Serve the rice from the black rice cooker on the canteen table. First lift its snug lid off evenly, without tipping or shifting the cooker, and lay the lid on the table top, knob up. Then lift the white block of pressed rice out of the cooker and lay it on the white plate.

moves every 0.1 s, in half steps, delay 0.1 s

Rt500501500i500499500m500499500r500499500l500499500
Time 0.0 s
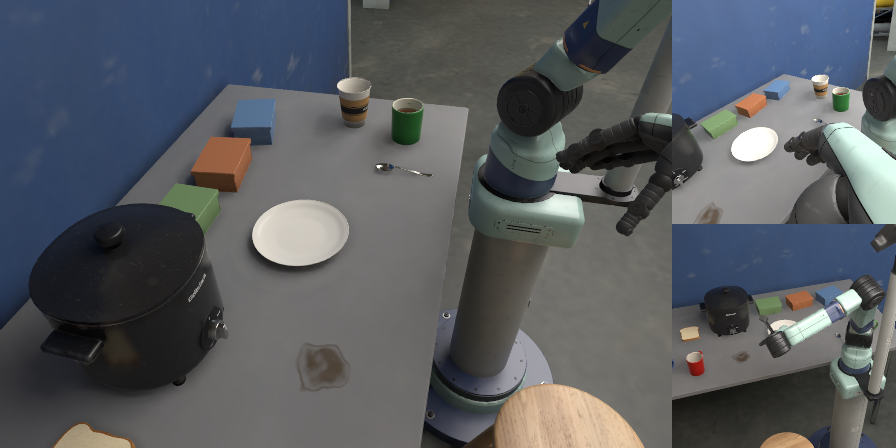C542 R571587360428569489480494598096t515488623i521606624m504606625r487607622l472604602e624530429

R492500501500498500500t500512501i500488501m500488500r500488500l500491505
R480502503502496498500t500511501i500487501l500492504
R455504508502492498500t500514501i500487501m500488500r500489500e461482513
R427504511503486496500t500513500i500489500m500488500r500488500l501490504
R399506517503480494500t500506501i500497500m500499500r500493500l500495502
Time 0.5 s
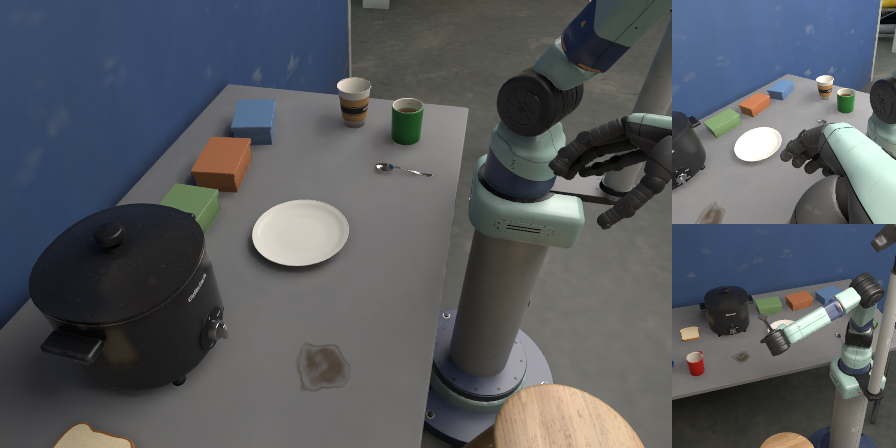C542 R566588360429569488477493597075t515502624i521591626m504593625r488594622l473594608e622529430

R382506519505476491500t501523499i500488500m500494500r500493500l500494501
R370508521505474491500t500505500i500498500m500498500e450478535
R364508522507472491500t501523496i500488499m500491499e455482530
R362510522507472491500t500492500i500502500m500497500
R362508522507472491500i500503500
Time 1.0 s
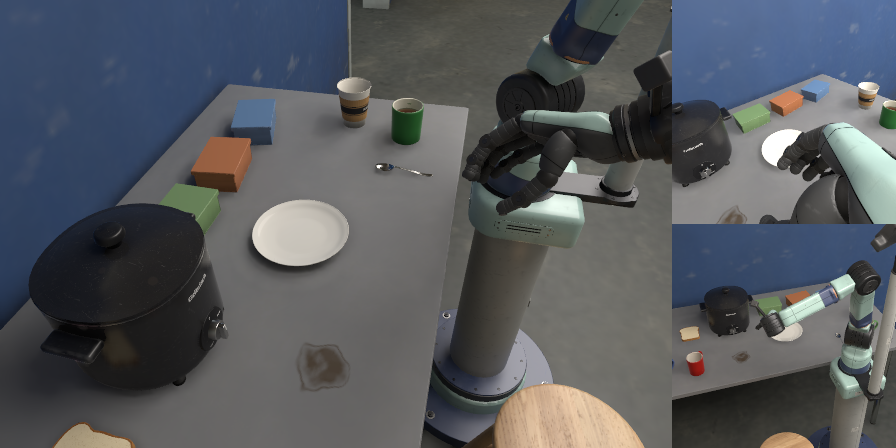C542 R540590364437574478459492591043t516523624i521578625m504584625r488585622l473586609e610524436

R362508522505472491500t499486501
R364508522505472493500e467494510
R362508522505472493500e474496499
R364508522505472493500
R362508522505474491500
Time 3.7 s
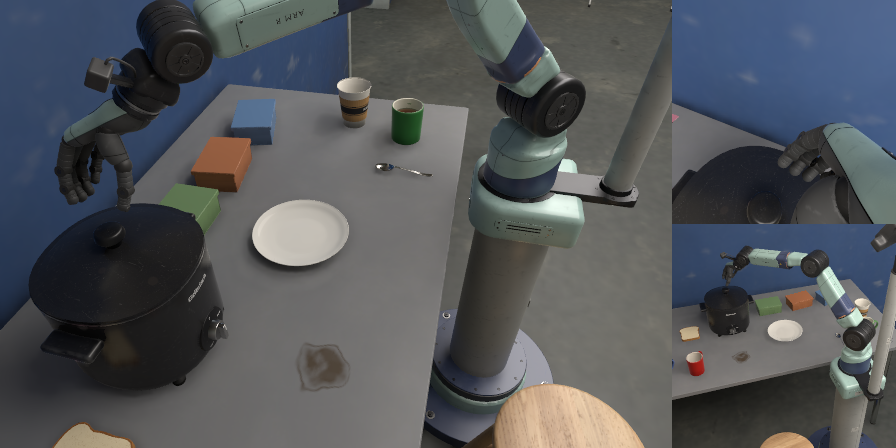C542 R417602380490592461403500526059t515510624i521584626m504584625r488585622l473586609e534542437

R500510498
R499520496e491504507
R499536492e485508510
R499548492498500500500e481512512
R499554490e479514511
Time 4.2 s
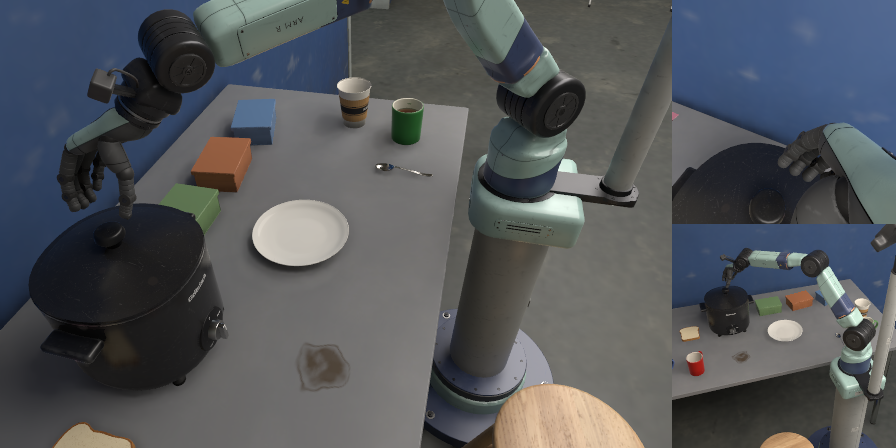C542 R416606379489592461403500526059t515510624i521584626m504584625r488585622l473586609e533543438

R497550494t500503500i500499500m500499500r500495500l500496500e481514511
R499540496t501519498i500491499m500495499e483512508
R500526498t500505500i500498500m500499500e489508506
Rt502522496i500488499m500492499l500499500e495504505
Rt500493500i500501500m500498500
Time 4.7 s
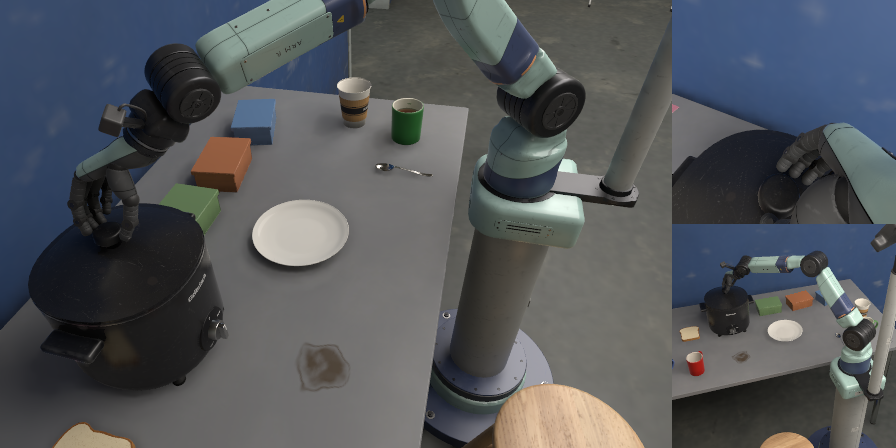C542 R416615378489591460403500526045t515520624i521579625m504581625r488580622l473582609e530546440

Rm500499500
Rt499495501i499500500m500493501r500490500l500490500
Rt499498500i500500501m500489500r500488500l500488500
Ri500500501m500492500r500492500l500493500
Rt501515498i500492499m500499499r500501500l500501500
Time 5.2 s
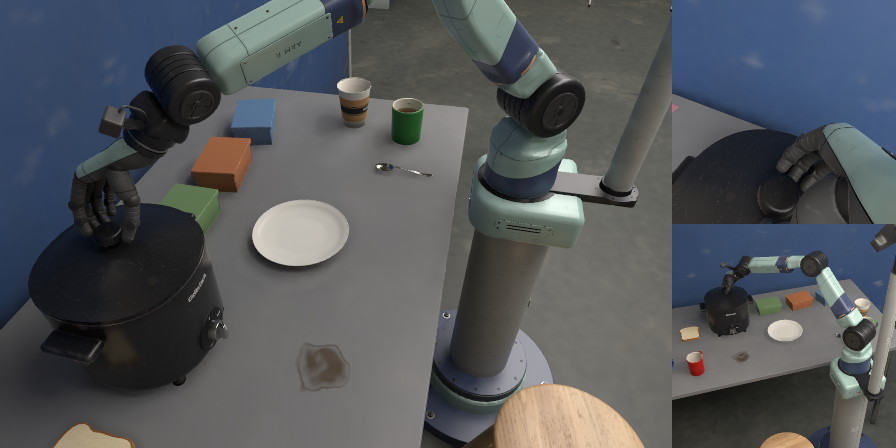C542 R416615378489591461403500526044t515516624i521578626m504572626r488570622l473572609e529546441

Rt503535491i500482496m500497498
Rt505549480i499474492m500491496
R500500500t505543481m501486495
Rt504539483i499473492m501481494r500495500l500495500
Rt503531489i500477494m501483495
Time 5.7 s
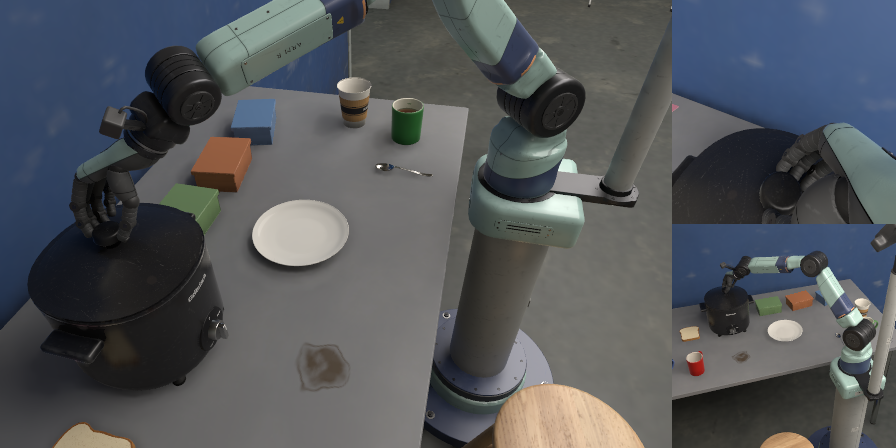C542 R416615378489591461403500526035t515525623i520575625m504575625r488573622l473575609e529546440

Rt503530489
hold
hold
R500492500
R500482500e497500510
R500466500e496498519
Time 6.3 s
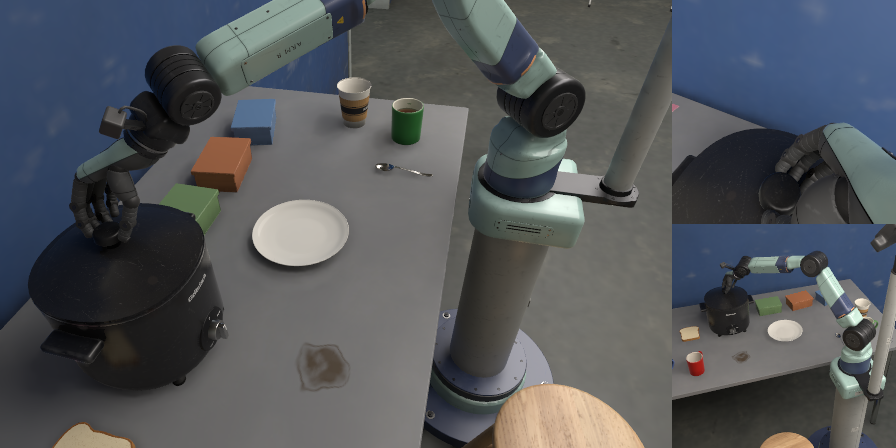C542 R416615378490591461403500526036t515524624i521574625m504574625r488568622l472570609e529546440

R504454499t504536486i499476494m501483495e499494526
R530448496500498500500t504541482i499474492m501482494e514480532
R561448490500496500500t505545479i499471491m501481494e533464538
R597462483500494500500m500480493e557446535
R616478479500492500500t506544479e574440527
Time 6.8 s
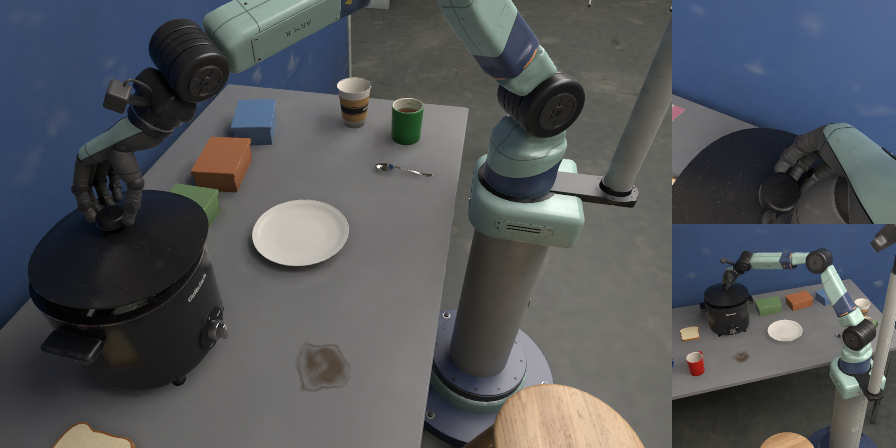C542 R422606377490591460403500525035t514524624i522574625m504575626r488568622l472570609e531543446

R630494475500490500500e583440517
R632496475500490500500e586444513
R632498477500488500500e586450511
R630496477500490498500t507543480i498473491m501481493
R632498477500490498500t507542481
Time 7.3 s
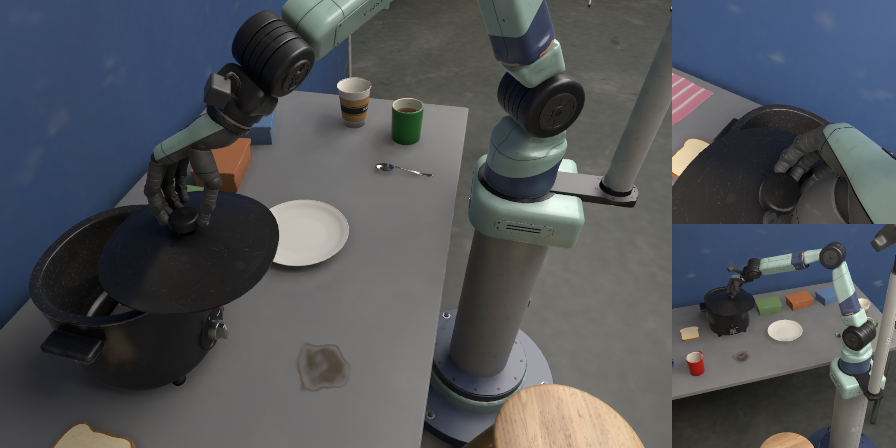C542 R450605372492591460402499518035t514524624i522574625m503575626r488568622l472570609e548530450

R632498475500490498500t507540483i498474492
R632502477500488500500
R628508477500488500500
R622528478502490500500t505540483m501483494
R608554480502490500500
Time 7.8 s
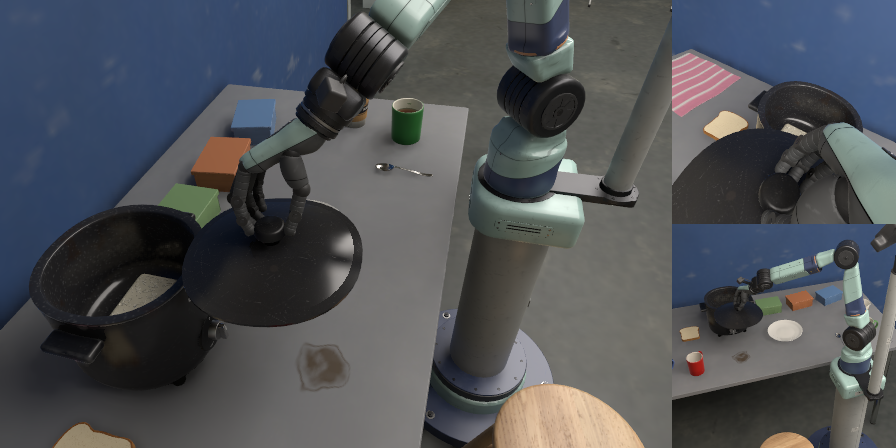C542 R479606367496591459400500510035t515524624i521574625m504574625r488568622l472570609e566523454

R581586486502490498500
R553610491500490498500e488506467
R524626497500490498500e467514450
R512628498500490500500e460520437
R502622502500490500500
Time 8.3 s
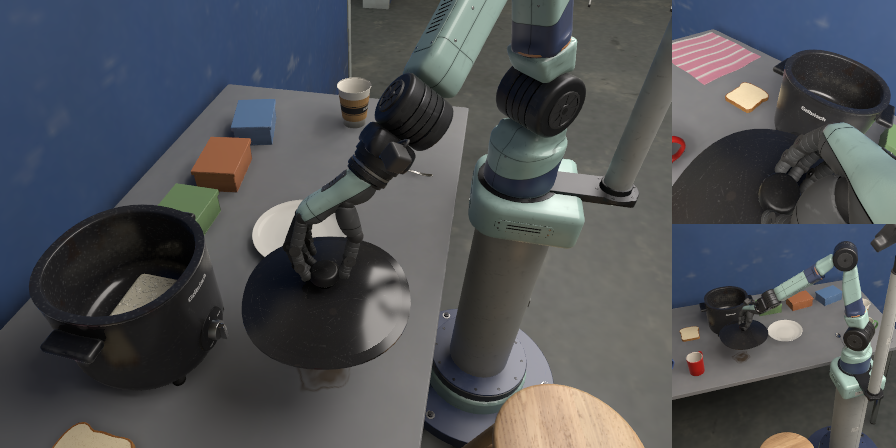C542 R493627364499591459400500503035t515524624i521574625m504574625r488568622l472570609e569523449

R502614502500490500500
R500608502500492500500
R500606502500492500500
R500592500500494500500
R500570500
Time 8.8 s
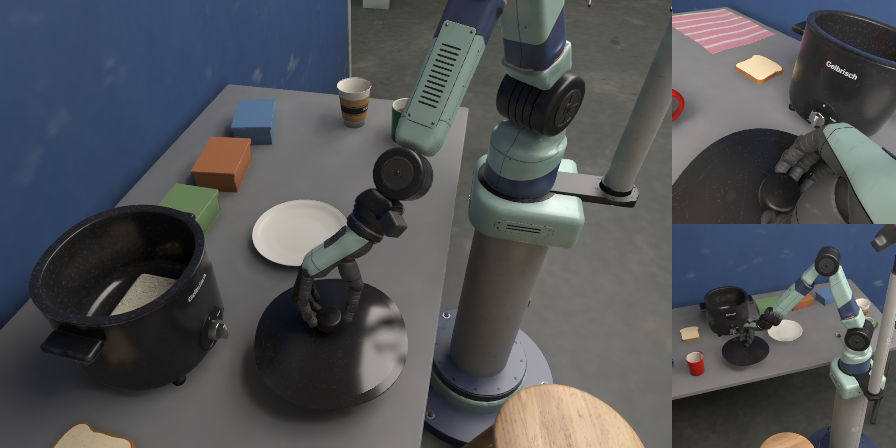C542 R493652365502591460400500496035t515524624i521574625m504574625r488568622l472570609e558529436

R500548498498496500500
R500532500
R498520502
hold
hold
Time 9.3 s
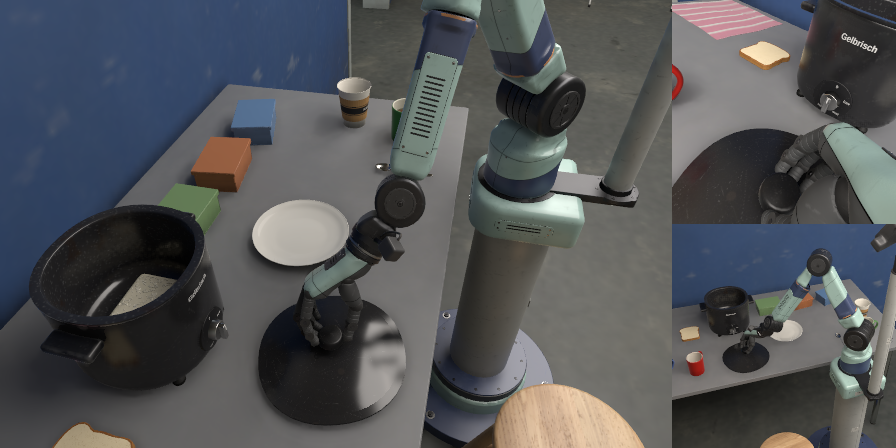C542 R493661364503591459400500493035t516524624i521574625m504574625r488568622l472570609e546535435

Rt505542481i499473491m501482494
Rt505544480i499472491
hold
R502504498t502524493i499485497m500490498
R502502498t499500500i499500500m499500500
Rt500498500i499502500m500502500r500502500l500502500
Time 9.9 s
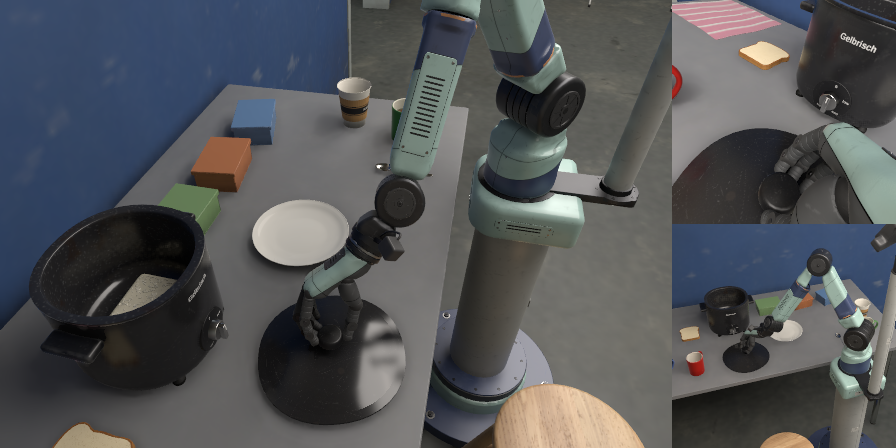C542 R493661365503591459400500494036t516523624i522574626m504574626r488568622l472570609e546535435

Rt500496500i500504500m500504500r500505500l500505500
R500502500t500488500i500510500m500510500r500513500l500513500
Rt500479499i500519499m500518499r500517500l500518500
Rt500485500i499512500m500512500r500515500
Rt500493500i499504500m500504500r500510499
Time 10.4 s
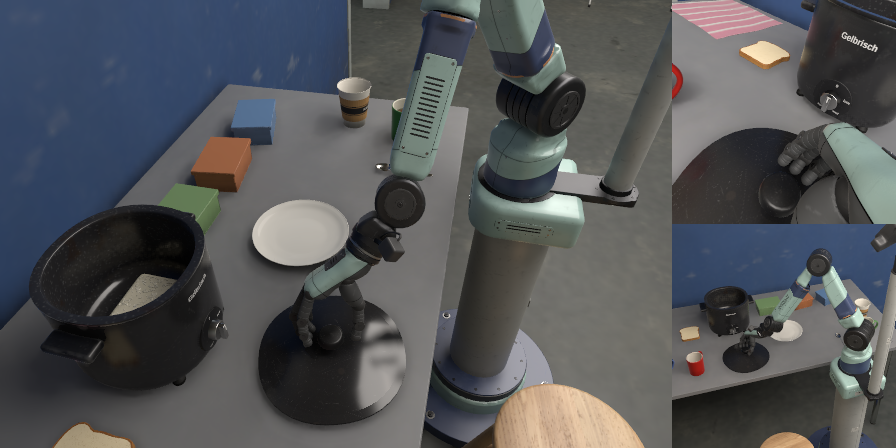C542 R493661365503591459400500493068t516507624i522590625m504589625r487583622l472587610e545536435

R500494500t499493500i500505500m500506500r500512499l500509497
R500482500t500484499i500512500m500515500r500519500l500511495
R498460500502502502500t500485499
R496432502504504501500i500508499l500508496
R488414504504508499500i500504499l499507496
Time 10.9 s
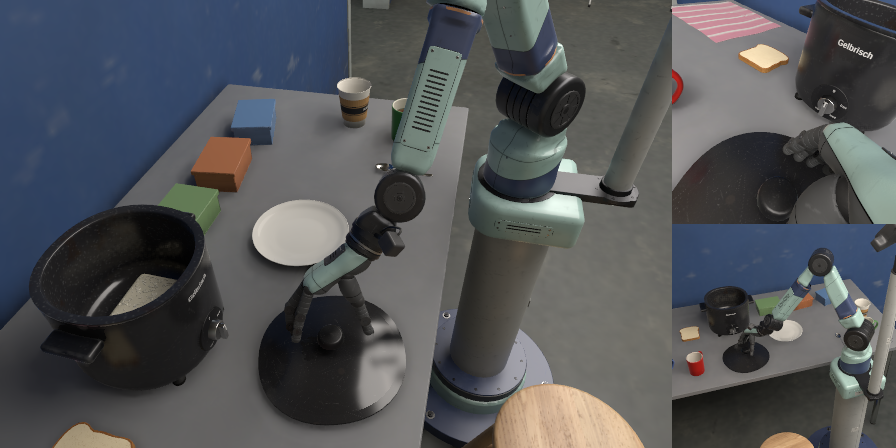C542 R493658365503591460400500494096t515488623i521603625m504605626r487606622l473597606e548534435

R474410505502508500500l499507497
R462418505502508500500e543476521
R453424510502508502500e504484548
R440416516504510499500e484488565
R428406519506512499500
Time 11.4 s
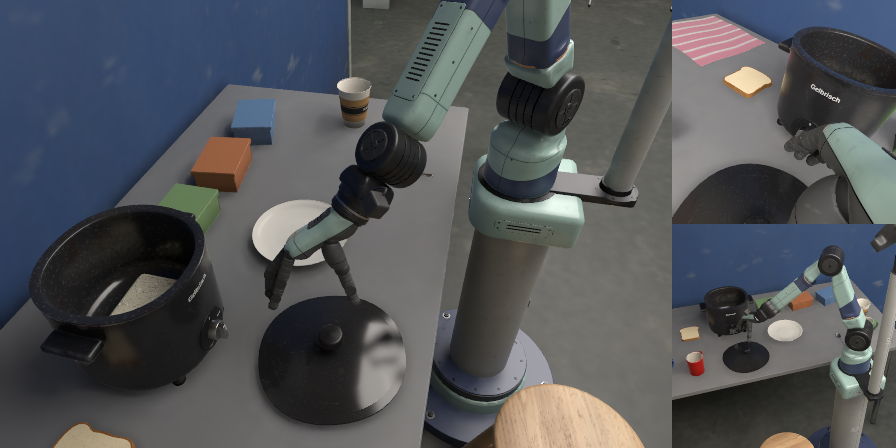C542 R486639366500592461400500500096t515488623i521606624m504606625r487607622l472604602e562527437

R414400521506514499500
R406406524506514499500
R393420528506514499500
R383436529506514499500
R375456530506514499500
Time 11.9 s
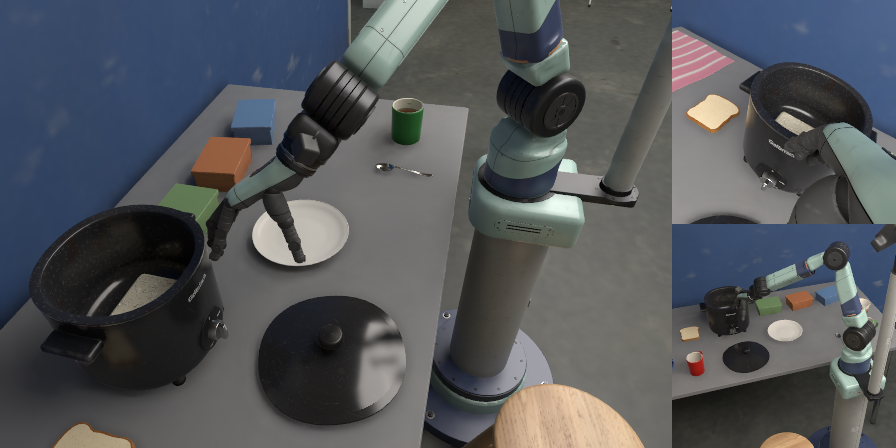C542 R466620371496594466401500511096t515488623i521606624m504606625r487607622l472604602e557527448

R371474533504514499500e431536495
R367494535504514499500e426544487
R369506533504514501500
R377512532506514501500
R393512528504512501500
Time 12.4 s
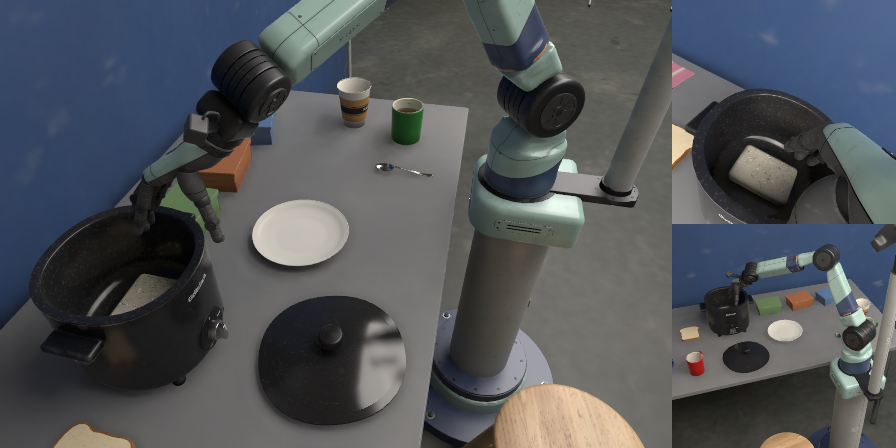C542 R438616378494595470402500521096t515488623i521606624m504606625r487607622l472604602e541535447

R418510521504510501500
R445508513
R472504506
hold
hold
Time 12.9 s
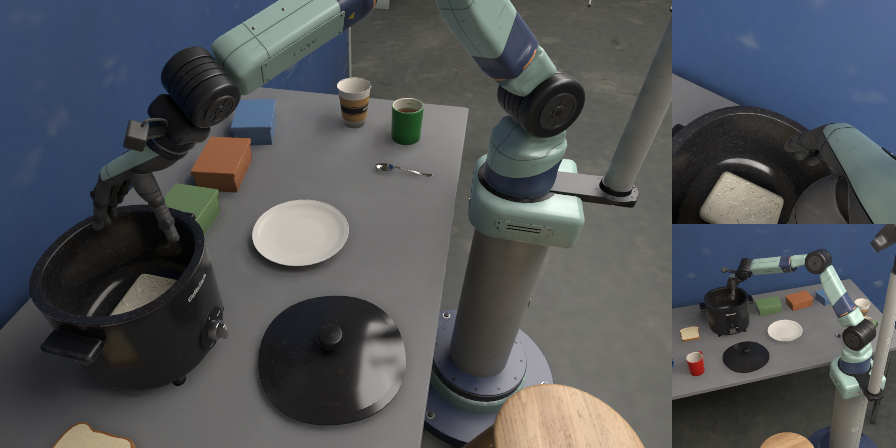C542 R424618382492596472403499526096t515488623i521606624m504606625r487607622l472604602e530543445

hold
R496508497
R487518492504502498500
R472538484508502497500
R461556477512502496500
R461584479514500496500e453566452
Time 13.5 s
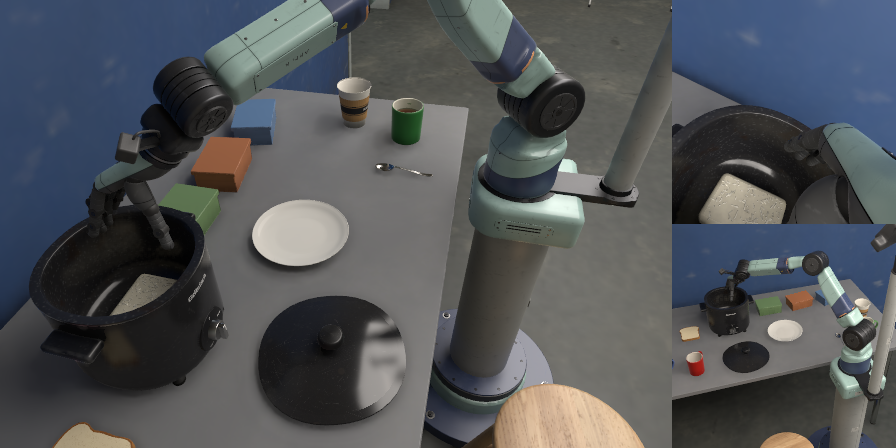C542 R421621380493596475404500527096t515488623i521606624m504606625r487607622l472604602e528546443

R467602482515500494500e457568449
R482606488515500494500
R491596493514500496500
R498572498512502498500
R500548500508500499500
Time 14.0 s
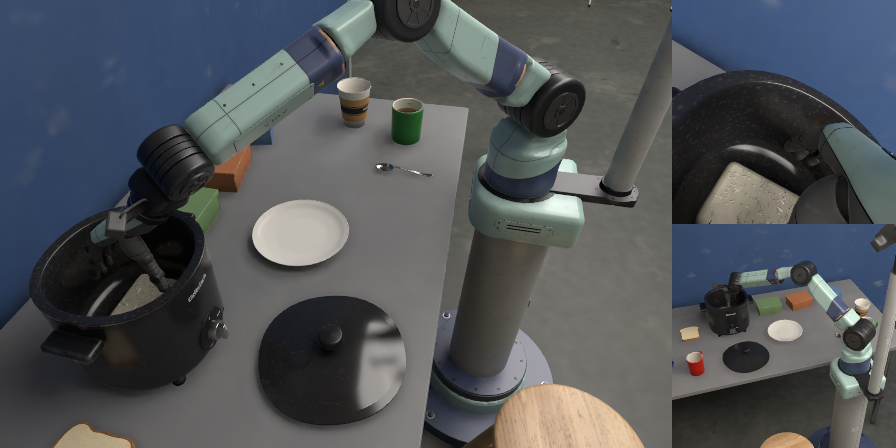C542 R416642377496599485404500527096t515488623i521606624m504606625r487607622l472604602e519560434

R500524500
hold
hold
hold
R500510500
R500522500
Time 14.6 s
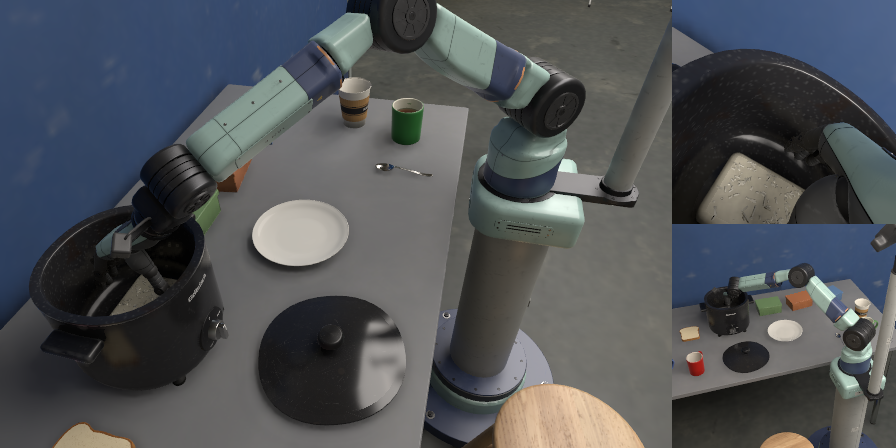C542 R416647377497599488404500527096t515488623i521606624m504606625r487607622l472604602e518563432

R500540500
R500550500
R500550500
R500540500500502500500
hold
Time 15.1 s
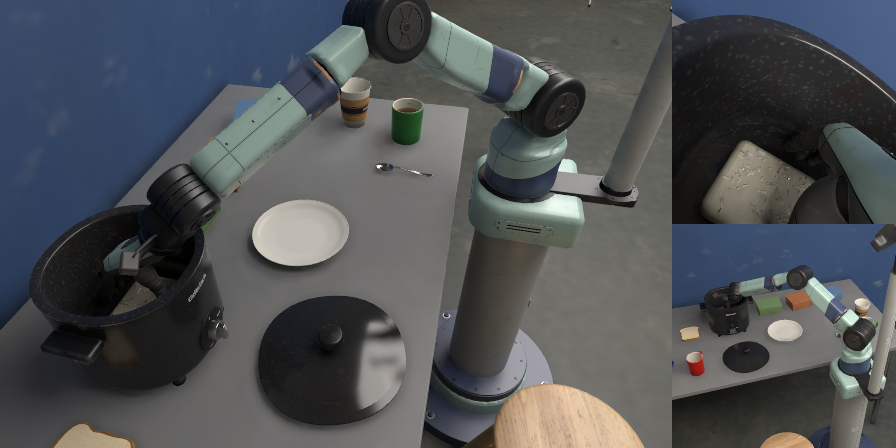C542 R416655377497599488404500527096t515488623i521606624m504606625r487607622l472604602e516566431

R502510500
hold
Rt500511502i500495502m500494500r500494500l500496502
Rt500517502i500488502m500488500r500488500l500491505
Ri500489501m500488500
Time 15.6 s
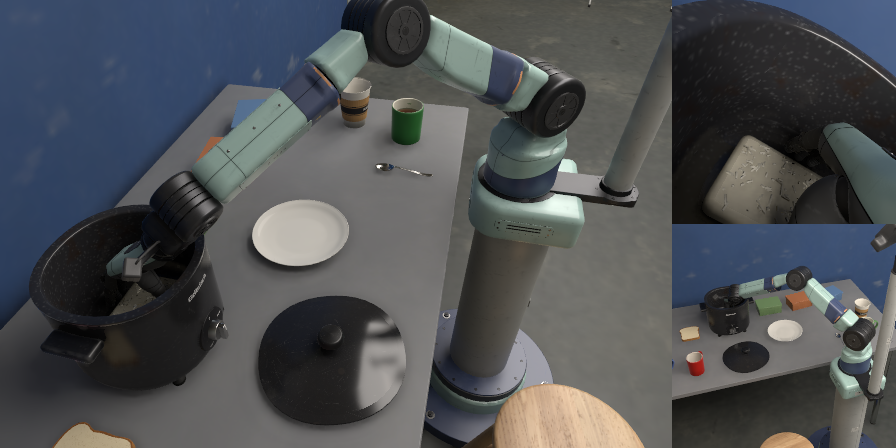C542 R416657377496599488404500528095t515493624i521603625m504603625r487603622l472602603e516567430

Rt499510500i500489500m500489500r500490499
Rt499497499i500501499l501494503
Rt500502500i500502500m500501500r500501500l501497501
Rt500509501i500501501m500502500r500499500
Rt500509501i500498501m500501500r500498500
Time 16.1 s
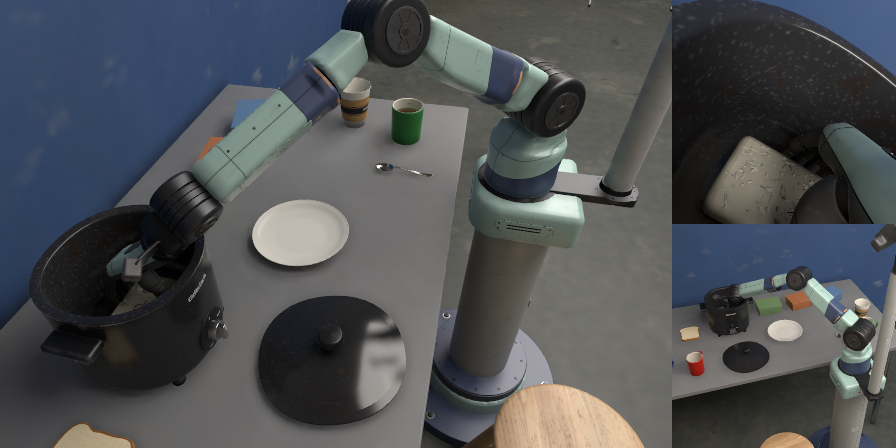C542 R416657377496599488404500528079t515500624i521596626m504593626r487594622l473593608e516567430

Rt500509501i500496501m500497500r500499500l500498501
Rr500498500
Rt499507500i500497500
Rl501500500
Rr500498500l500499500
hold
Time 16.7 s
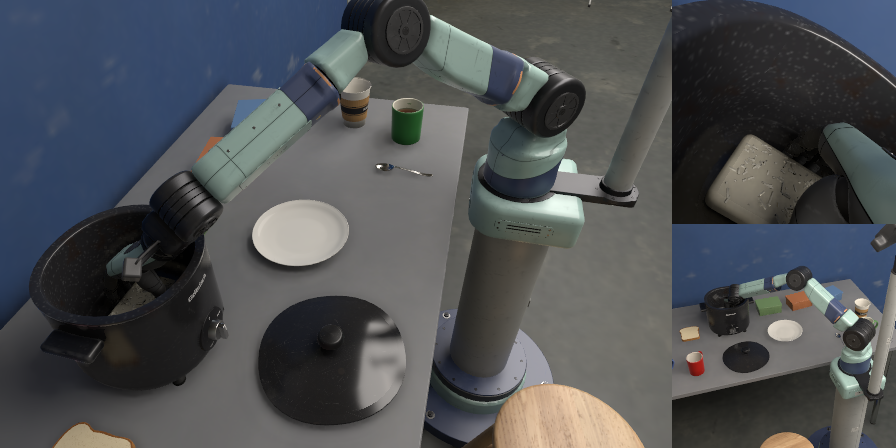C542 R416657377496599488404500528074t516505625i521593626m504593626r487593621l472593608e516567430

Rt499507500i500498500m500497500r500498500l500501500
Rr500497500l500499501
Ri500497500l500498501
Rm500497500l500497501
Rt500507500l500499500
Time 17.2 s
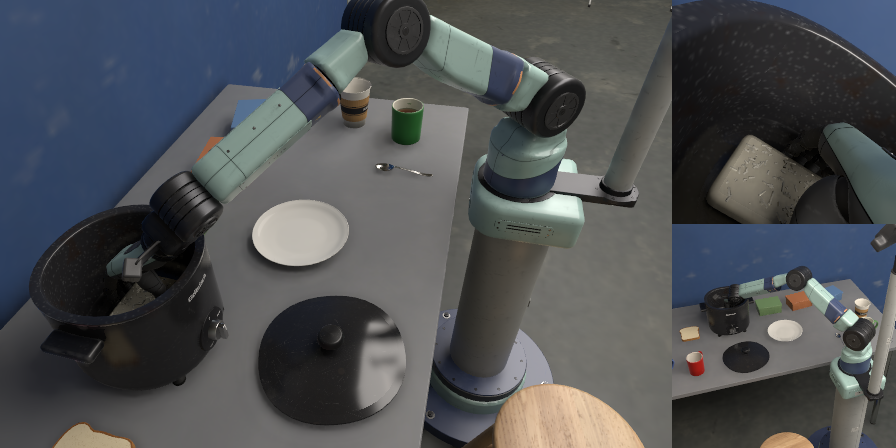C542 R416657377496599488404500528071t516506625i521592626m504592626r487591621l472592608e516567430

hold
Rt499508500i500498500r501498500
Rm500498500
R500498500i500497500m500497500r500498500
R500490500l499502499
R500478500
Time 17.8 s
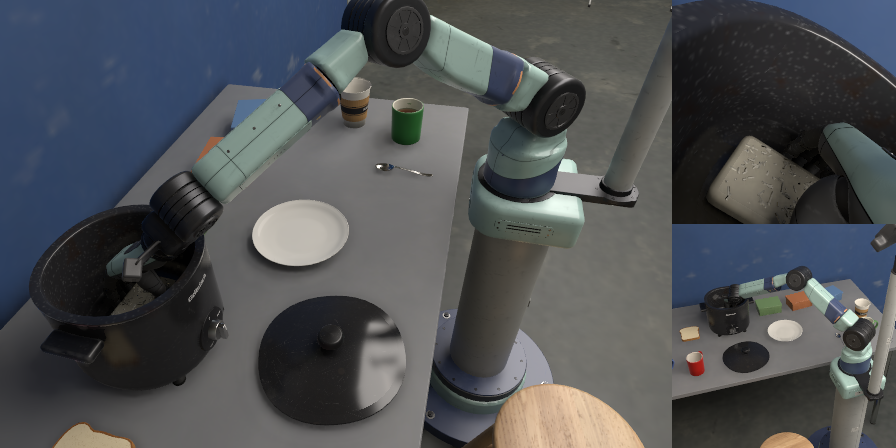C542 R416657377496599488404500528069t516506625i521591626m504591626r488590621l473589609e516567430

R500454502t498508499r500498500
R502430502e517470510
R504400503t499508499i500497500m500497499e524458513
R506378503t499508500e528452516
R506366503t499509500i500496500m500496500e527454521
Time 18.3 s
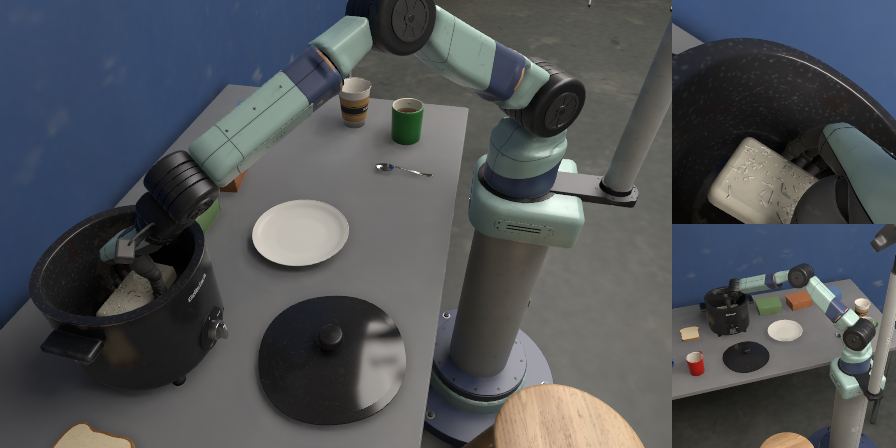C542 R416647378496599488404500528068t516507624i521590626m504590626r487589621l472589609e518563432

R511366507e527454521
R529386524r500498500e538442531
R551410548500502500500e554424543
R576448573500504498500e571412553
R590474585500508498500
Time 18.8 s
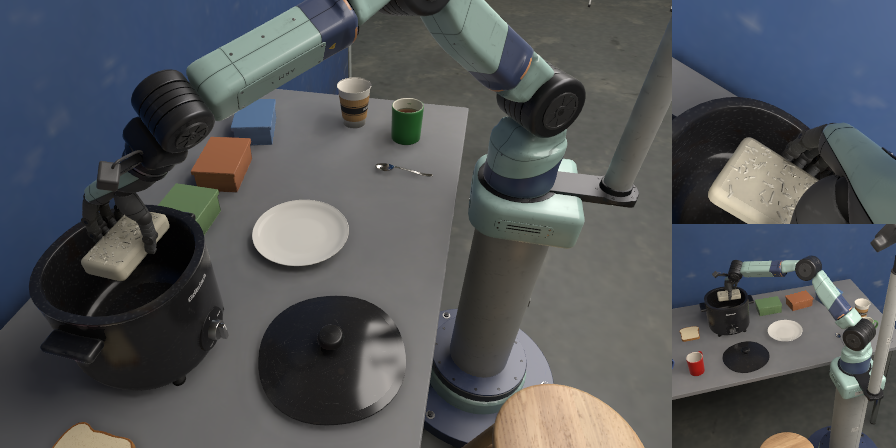C542 R421621381496599488404500528065t515508625i521589626m504589626r487588621l472589609e526550438

R597494594500508498500t500509499i500496500m501496499r500498500
R599498594500508500500
R599500594502508500500
R599498594502508500500m500497500l500501500
R599500594502508498500
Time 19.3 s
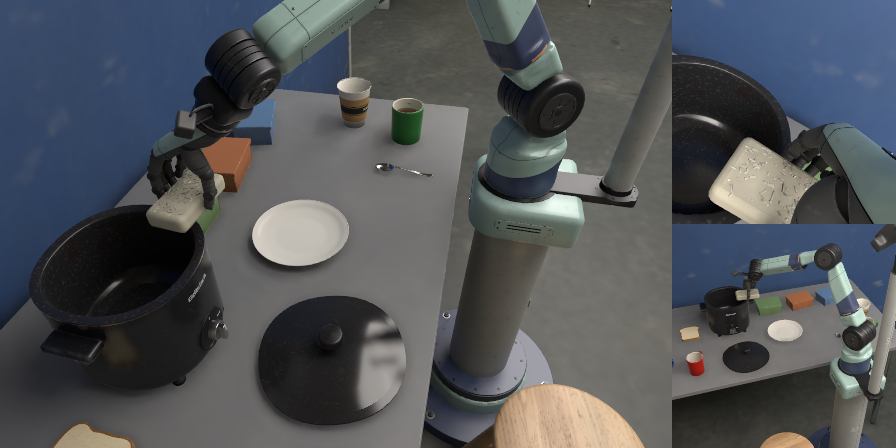C542 R441618401496599488406500533064t515509624i521588626m504588625r487588621l472589609e545532450

R599502594500508498500
R599512592500508498500
R594526591500508500500
R588548585502506500500
R580568576502506500500t500509500i500495500m500495500r500498500
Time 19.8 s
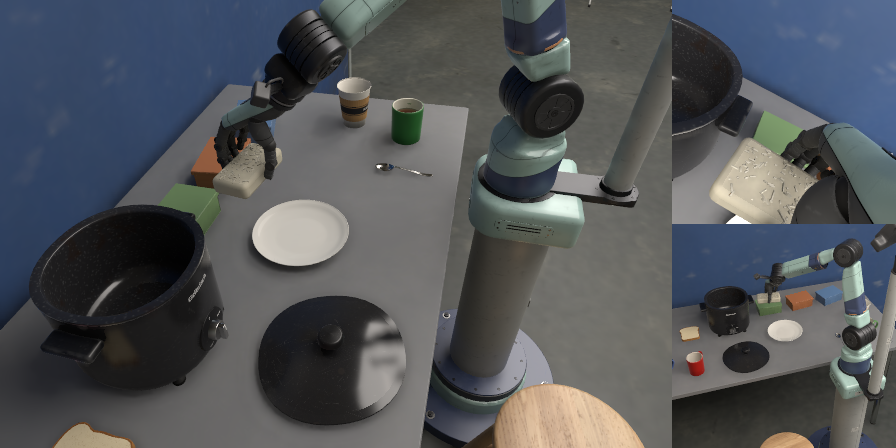C542 R462620422495599488408500539063t515510624i521588626m504588625r487588621l472590609e565523458

R566592560502508498500e515496492
R552610546500508498500
R532624530500508498500
R520628518500508500500
R509622507
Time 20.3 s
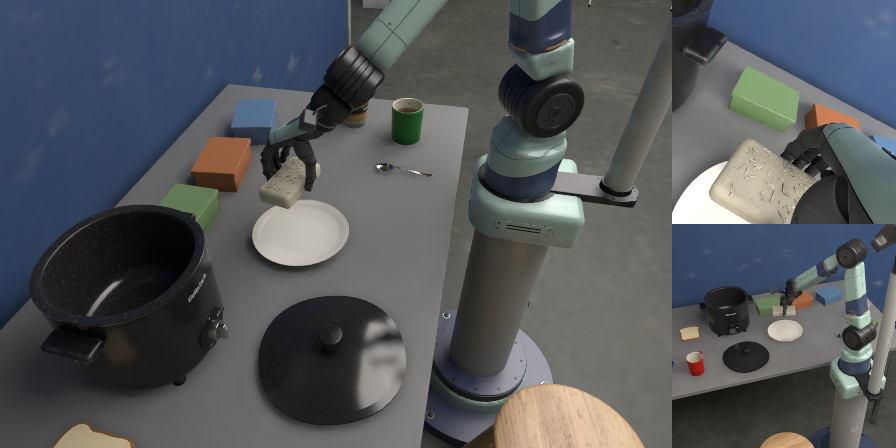C542 R475640435495599489410500544062t515510624i521587625m504587626r487587621l472590609e567522457

R504610501500506500500
R500582502
R500556500500504500500
R500526500
hold
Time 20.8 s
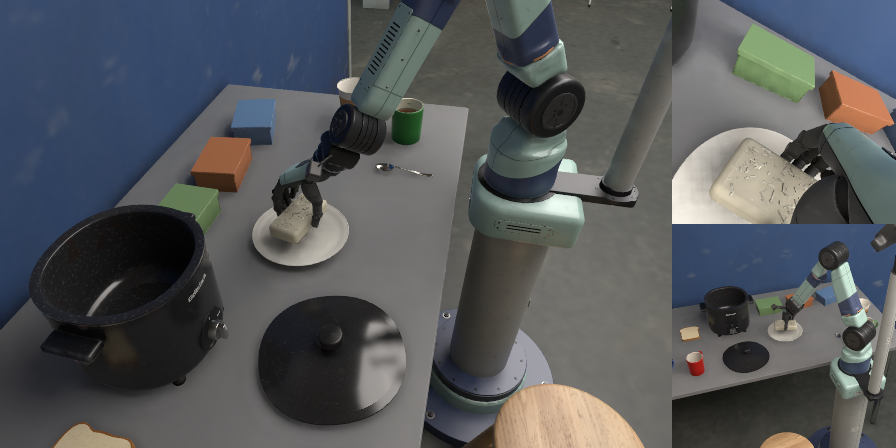C542 R476662436495599489412501547062t516510624i521587625m504587626r487587621l472590609e551529448

R500500500
hold
hold
R500506500
R500514500
R500524500
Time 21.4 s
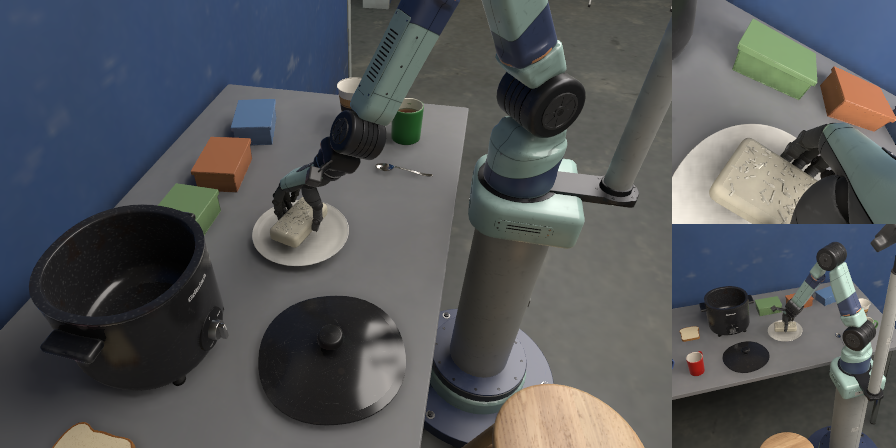C542 R476664436495599489412500548062t516510624i521587625m504587626r487587621l472590609e550530447

R500526500
R500526500
R500522500
R500514500
hold
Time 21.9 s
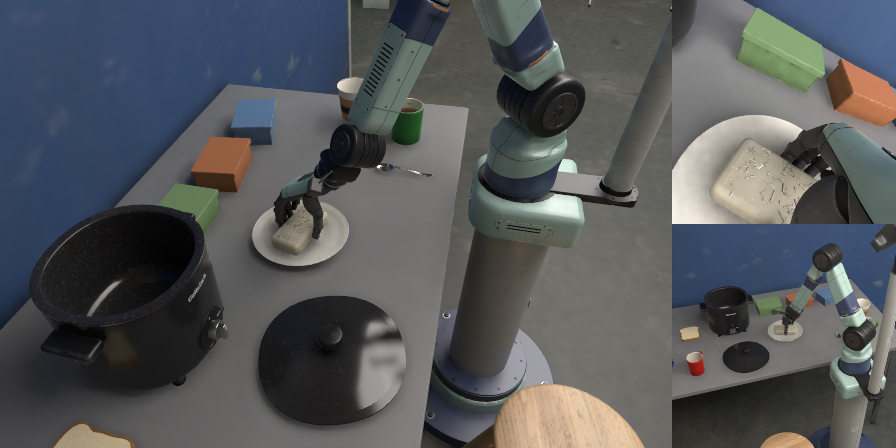C542 R476669436495599489412500548062t516510624i521587625m504587626r487587621l472590609e545533446

hold
hold
R500498500
hold
hold
hold
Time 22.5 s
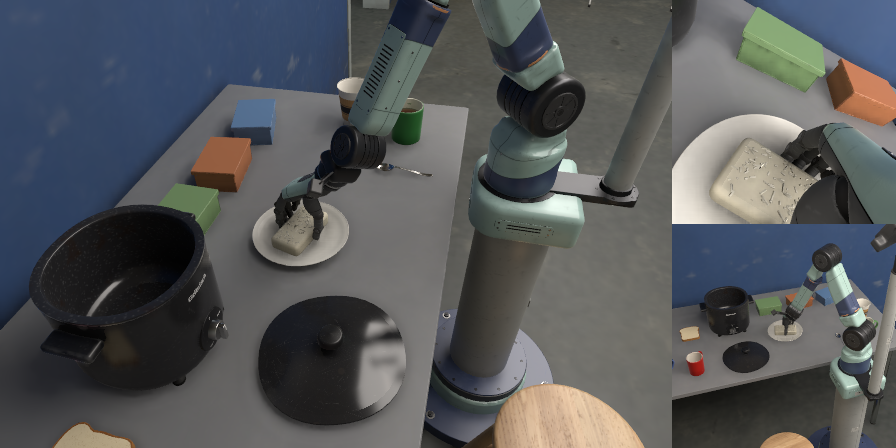C542 R476670436494599489412500548062t516510624i521587625m504586626r487586621l472590609e545533446

R500502500t500508499i500497500m500497499r501498500
Rt500504500i500499500m500499500r500499500
Rt500499500i500501500m500501500r500501500
Rt500498500i500503500m500503500r500503500l500502499
Rt500496500i500505500m500505500r500505500l500504498
Rt500486500i500512500m500513500r500512500l500510496
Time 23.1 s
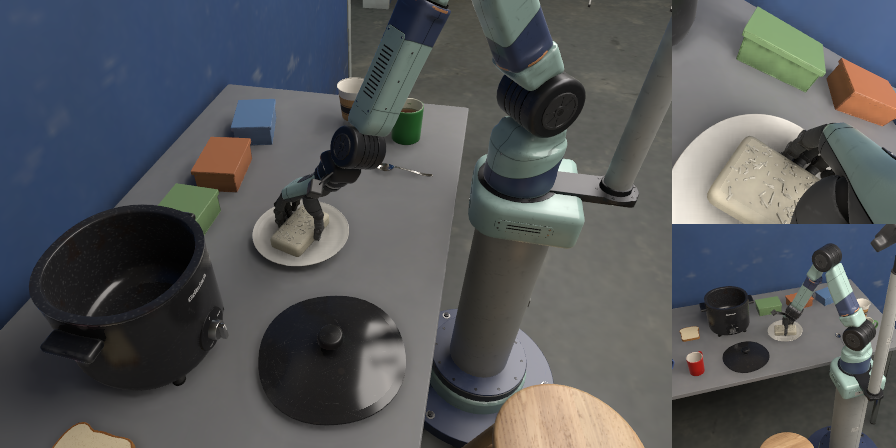C542 R476670436494599489412500548067t516507624i521589625m504589625r487588621l472590609e544533446

Rt500482499m500512500r500513500l500510496
Rt500488500i500508500
Rt500497500i500502500
hold
Rt500498500i500502500m500504500r500504500l500503498
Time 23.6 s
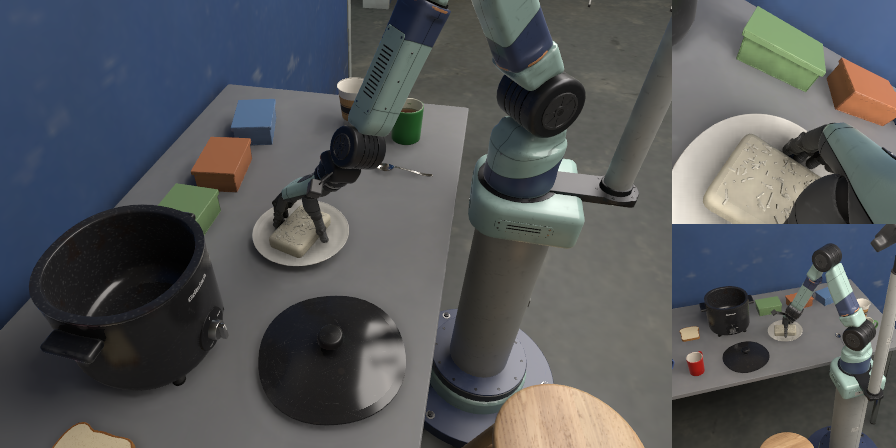C542 R476670436495599489412500548094t515492624i521601626m504601625r487602621l472601604e544533446

R500492500t500496499i500505499m500505500r500505500l499504498
R500484500
R500460502501500504500l499503498
R502436502499500506500
R502408502498500514500
R504390501495500521500
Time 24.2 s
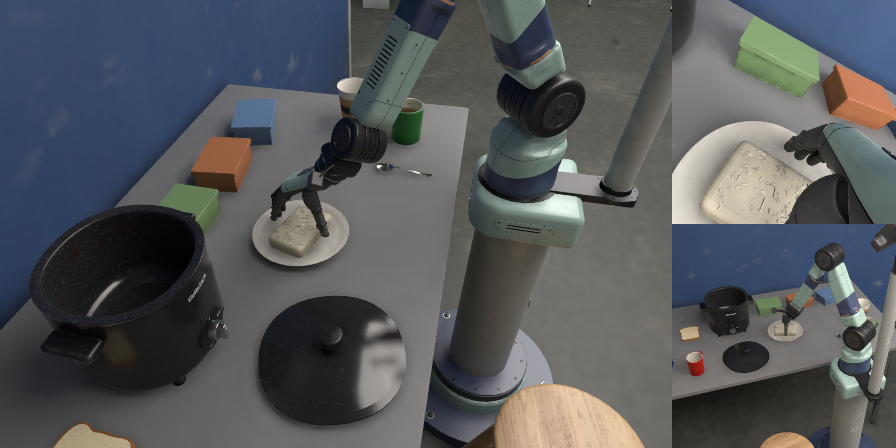C542 R476664436493599489412499548096t516488623i521606624m504606625r487607621l472604602e549530447

R506388501495502525500
R506396501495500525500
R504418499496500519500
R504442501498500512500
R502468500497500506500
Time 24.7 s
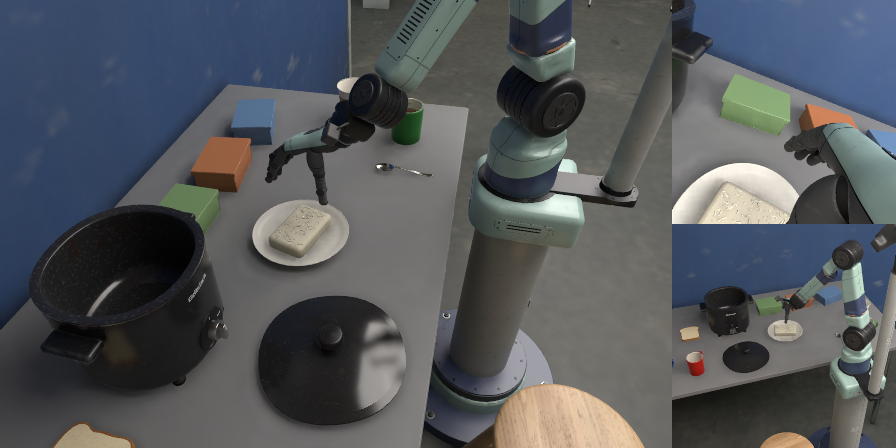C542 R477642436477596486413486548096t516488623i521606624m504606625r487607621l472604602e569522454

hold
hold
hold
hold
hold
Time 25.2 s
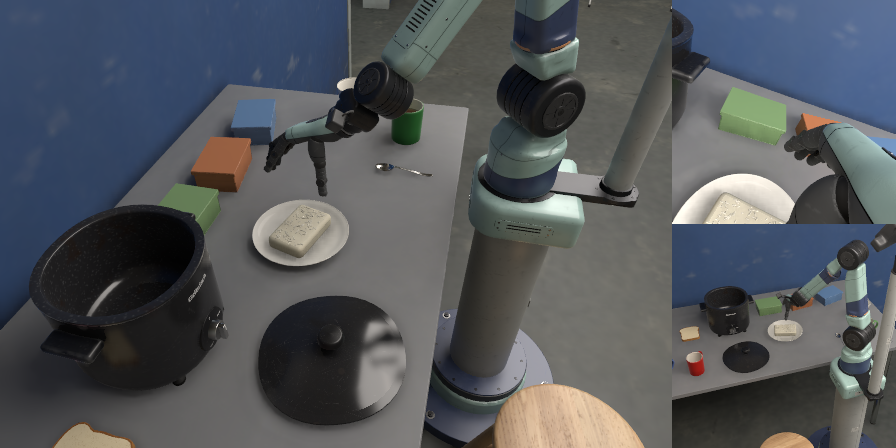C542 R477637436474595484414485548096t516488623i521606624m504606625r487607621l472604602e573521455

hold
hold
hold
hold
hold
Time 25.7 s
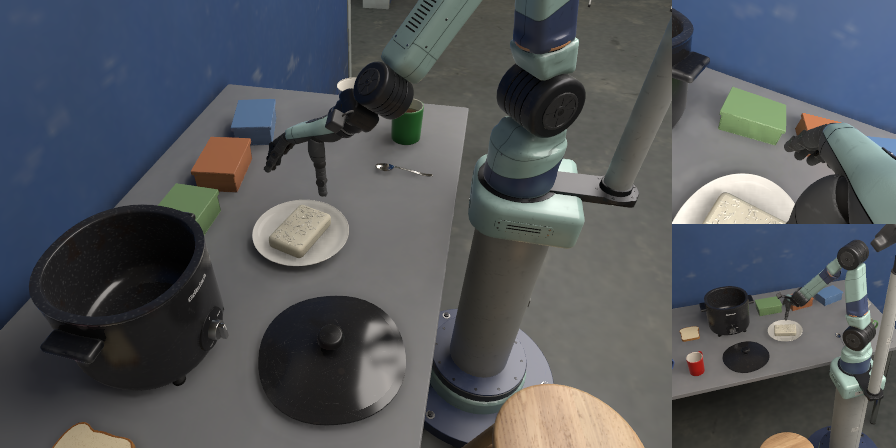C542 R477638436474595484414485548096t516488623i521606624m504606625r487607621l472604602e573521455

done
